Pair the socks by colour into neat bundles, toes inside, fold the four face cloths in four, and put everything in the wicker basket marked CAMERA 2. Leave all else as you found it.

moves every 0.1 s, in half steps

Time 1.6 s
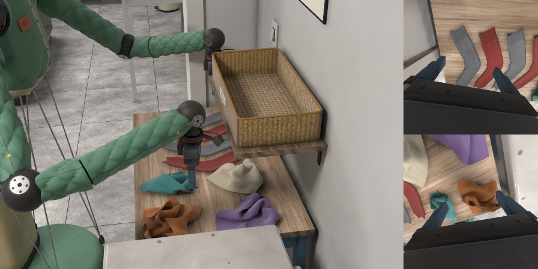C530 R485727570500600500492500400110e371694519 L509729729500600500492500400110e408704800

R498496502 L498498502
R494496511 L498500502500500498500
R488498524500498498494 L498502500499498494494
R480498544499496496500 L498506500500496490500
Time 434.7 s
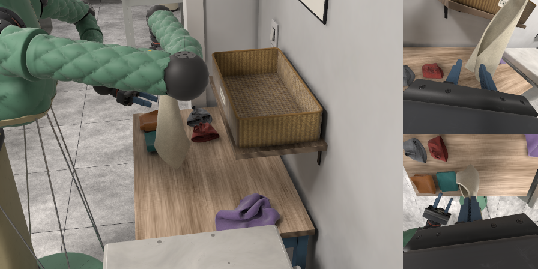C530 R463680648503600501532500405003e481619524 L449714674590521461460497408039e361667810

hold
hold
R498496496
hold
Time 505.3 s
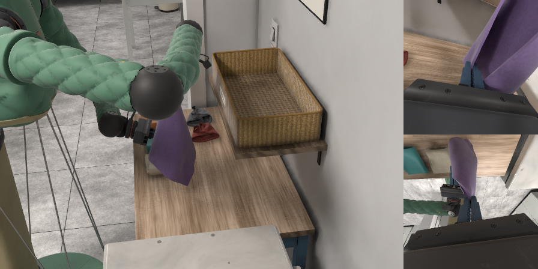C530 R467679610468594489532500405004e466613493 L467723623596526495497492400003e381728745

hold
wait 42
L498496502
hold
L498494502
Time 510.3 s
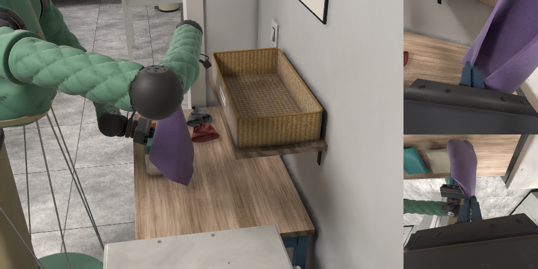C530 R467679610468594489532500405004e466613493 L467723623596526495497492400003e381728745

hold
hold
hold
hold
hold
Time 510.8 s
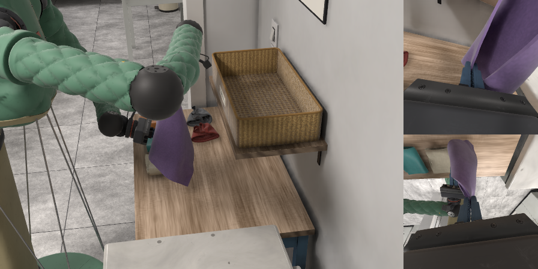C530 R467679610468594489532500405004e466613493 L467723623596526495497492400003e381728745

R496498498502498500500 L498494502502504502500
R496498492502494498500 L496492502506508504500e522486514
R496498486504488496500 L496486502510512508500e530478522
R496498482506484496500 L496484502512516510500e532474526
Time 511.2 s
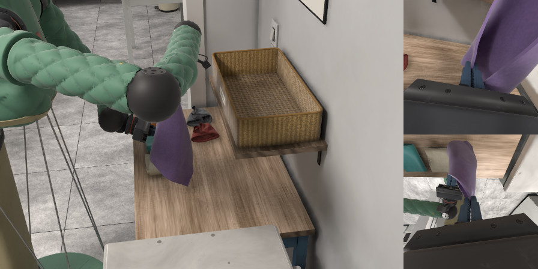C530 R467679608470595490538502407004e464613491 L467721623595531490491497400003e384725748

R496498480506482496500 L496484504512518512500e532470530
R494500480506480496500 L494484504512518514500e534468528
R494502482506480496500 L492482502512518512500e536468526
R494502480508480496500 L492482502514520512500
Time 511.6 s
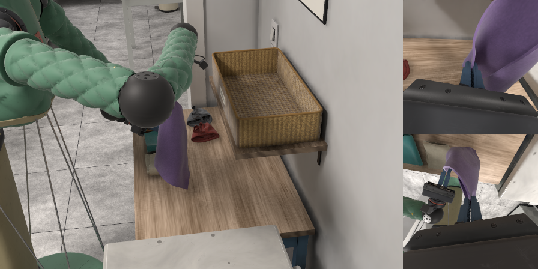C530 R467680603474596490551505414004e461614486 L466718624590540481478505403003e390719754

R494502480508482496500 L494486500514520512500
R494502480506480496500 L492484500512518514500
R492504480506480496500 L492486502512518514500
R492504482506480494500 L492484502512518512500
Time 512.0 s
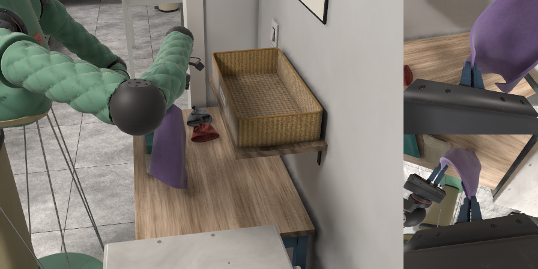C530 R466681598479597492563507422004e457615480 L465715623582551474463511408003e397713758

R494504482506482494500e484500482 L492486502514518512500
R492506480506482496500 L490486500514520512500
R492506480508480496500 L490486500512520512500
R492504480508480496500 L490488502512518514500
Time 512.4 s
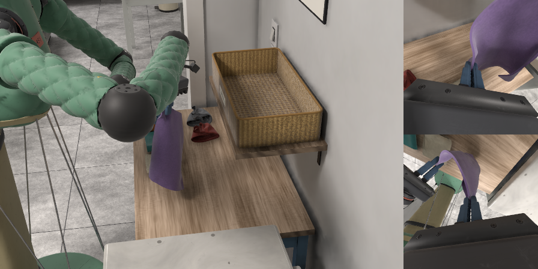C530 R465683594483598495573509432004e452615475 L463713623573561468450516415003e404706762

R492504482506480496500 L492488502512518514500
R490506482506482496500 L490488500512518512500e542458512
R492508482506482494500 L490488500514518512500
R492506480506482494500 L490488500514518514500
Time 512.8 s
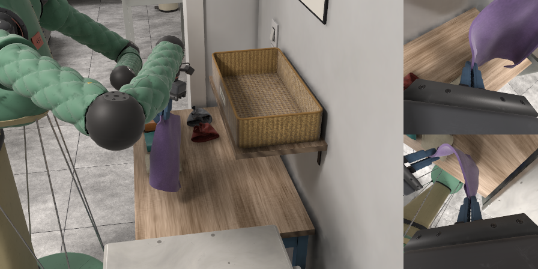C530 R464685589487599497582509443004e446617469 L462711623562570466438519424003e412698764

R490506480506480496500 L490490500512520514500
R490506480508480496500 L488490500512520512500
R490508482508482496500 L488490500512518512500
R490510480506482494500 L488490498512518512500
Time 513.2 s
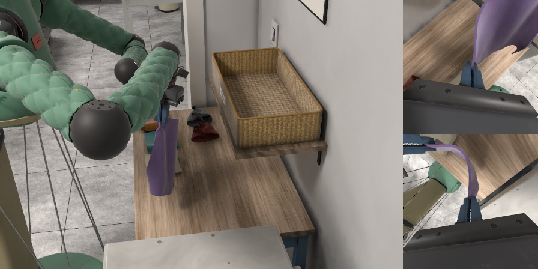C530 R462687585490599501589510456004e440618463 L460709623551579465426519435003e419692764

R488510480506480494500 L488490496514518512500
R488512480506480496500 L486490496514518514500
R488512480506482496500 L486490496514518514500
R488514482506482496500 L484492496512518512500
